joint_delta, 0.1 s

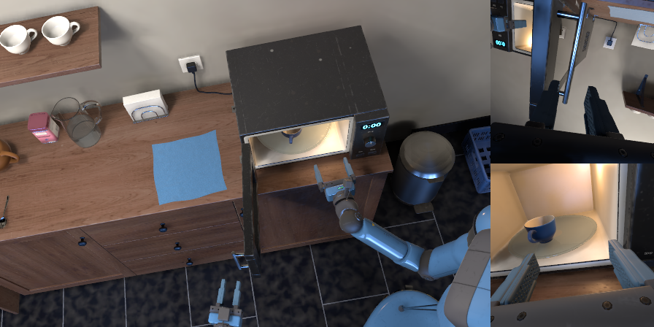R joints -14 8 117 -62 -66 -132, 606 -274 971, 75 -65 -13, -66 -76 0, 94. L joints 29 29 89 90 -90 -62, 630 259 1023, 47 -88 0, 88 47 0, 36. Torso joints 543. Camera 231 422 2613, 34 -29 -89, -80 -59 -11

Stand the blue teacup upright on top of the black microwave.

R487566411498495520500 L499500500500502501500
